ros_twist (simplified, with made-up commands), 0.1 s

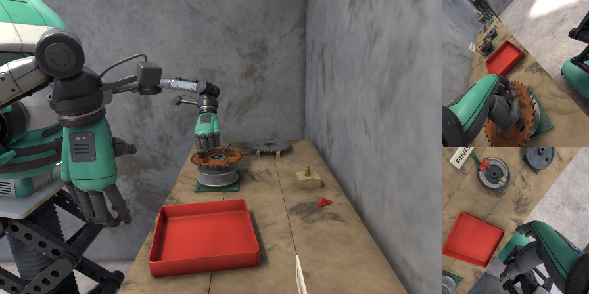R 451 -336 1046, 1 75 -67, -1 -67 -75, 96, tips 15 -12 123, 21 106 124, 4 106 125, -13 107 122, -28 104 102. L 506 130 912, 0 1 -100, 1 100 1, 2, tips 18 -34 105, 20 -58 108, 6 -44 69, -10 -41 61, -21 -40 55. Base. Camera 654 -775 1249, -10 94 -32, 99 8 -7

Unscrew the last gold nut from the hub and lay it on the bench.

right_twist: {linear: {x: 0.000, y: 0.000, z: 0.000}, angular: {x: 0.00, y: 0.00, z: 0.00}}
right_gripper: {position: 0.096}
right_thumb: {thumb_x: 0.000, thumb_y: 0.000, thumb_z: 0.000}
right_index: {index_x: 0.000, index_y: 0.000, index_z: 0.000}
right_middle: {middle_x: 0.000, middle_y: 0.000, middle_z: 0.000}
right_ring: {ring_x: 0.000, ring_y: 0.000, ring_z: 0.000}
right_little: {little_x: 0.000, little_y: 0.000, little_z: 0.000}
left_twist: {linear: {x: 0.004, y: 0.007, z: 0.003}, angular: {x: -0.02, y: 0.03, z: 1.71}}
left_gripper: {position: 0.000}
left_thumb: {thumb_x: 0.000, thumb_y: 0.000, thumb_z: 0.000}
left_index: {index_x: 0.000, index_y: 0.000, index_z: 0.000}
left_middle: {middle_x: 0.000, middle_y: 0.000, middle_z: -0.011}
left_ring: {ring_x: 0.000, ring_y: 0.000, ring_z: 0.000}
left_little: {little_x: 0.000, little_y: 0.000, little_z: 0.000}
cmd_vel: {linear: {x: 0.000, y: 0.000}, angular: {z: 0.00}}
